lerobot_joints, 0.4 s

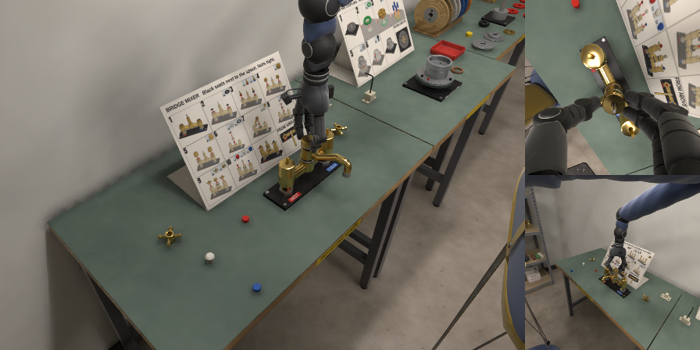R joints 102 52 -127 120 -62 -7 -160, 614 -322 153, 0 0 -100, 69 -72 0, 38, tips 0 -31 176, 15 29 178, -15 29 178. Torso joints 901. Camera 313 507 844, 34 -64 -69, -88 -47 0
{"j1.pos": 102.1, "j2.pos": 51.5, "j3.pos": -126.7, "j4.pos": 119.7, "j5.pos": -62.5, "j6.pos": -6.6, "j7.pos": -159.6, "grip.pos": 25, "thumb_x.pos": 0.0, "thumb_y.pos": -30.9, "thumb_z.pos": 176.3, "index_x.pos": 15.2, "index_y.pos": 29.2, "index_z.pos": 178.3, "middle_x.pos": -15.2, "middle_y.pos": 29.2, "middle_z.pos": 178.2, "t1.pos": 900.9}

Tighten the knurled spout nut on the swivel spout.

{"j1.pos": 101.9, "j2.pos": 51.6, "j3.pos": -126.5, "j4.pos": 119.6, "j5.pos": -62.5, "j6.pos": -6.6, "j7.pos": -158.0, "grip.pos": 11, "thumb_x.pos": 0.0, "thumb_y.pos": -25.4, "thumb_z.pos": 177.2, "index_x.pos": 15.2, "index_y.pos": 24.4, "index_z.pos": 178.0, "middle_x.pos": -15.2, "middle_y.pos": 22.6, "middle_z.pos": 178.2, "t1.pos": 900.9}
